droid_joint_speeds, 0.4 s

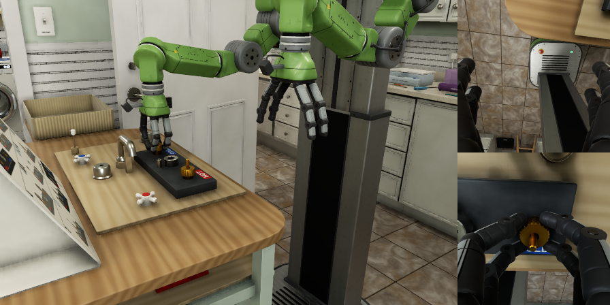R joints 2 -25 66 60 136 124 -134, 451 -212 62, 0 0 -100, -3 -100 0, 14, tips 19 -15 147, 18 15 147, -18 18 146, -18 -14 147. L joints -1 -61 91 87 69 -159 160, 337 194 198, 0 0 -100, 0 -100 0, 126, tips 18 74 147, 18 -74 147, -18 -74 147, -18 74 147. Torso joints 828. Base. Camera 906 719 406, -58 -75 -34, -79 61 1

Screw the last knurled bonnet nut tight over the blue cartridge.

[0.00, 0.06, -0.14, 0.13, -0.05, 0.08, 0.99, 1.00, 0.000, 0.032, -0.015, 0.000, -0.044, -0.023, 0.000, -0.046, -0.017, 0.000, 0.052, -0.026, 0.00, 0.00, 0.00, 0.01, 0.00, 0.00, 0.00, 0.00, 0.000, 0.000, 0.000, 0.000, 0.000, 0.000, 0.000, 0.000, 0.000, 0.000, 0.000, 0.000, 0.000, 0.000, 0.000, 0.000]
